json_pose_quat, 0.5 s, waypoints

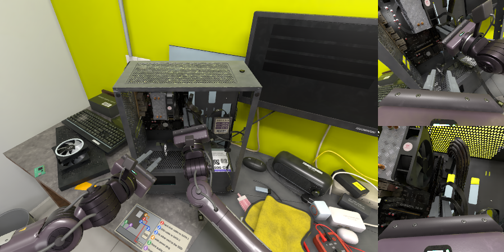R 687 6 321, 89 14 44, 2 -96 27, 5. L 539 114 243, 89 -38 -25, -46 -79 -41, 26. Base. Head 0 38. Camera 142 2 680, 79 0 -61, 0 -100 0
{"right": {"position": [0.687, 0.006, 0.321], "rotation": [0.063, 0.515, 0.120, 0.847], "gripper": 0.005}, "left": {"position": [0.539, 0.114, 0.243], "rotation": [0.008, -0.723, 0.323, -0.611], "gripper": 0.026}, "base": [0.000, 0.000, 0.000], "head": [-0.001, 0.658]}

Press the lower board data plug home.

{"right": {"position": [0.690, 0.007, 0.322], "gripper": 0.000}}
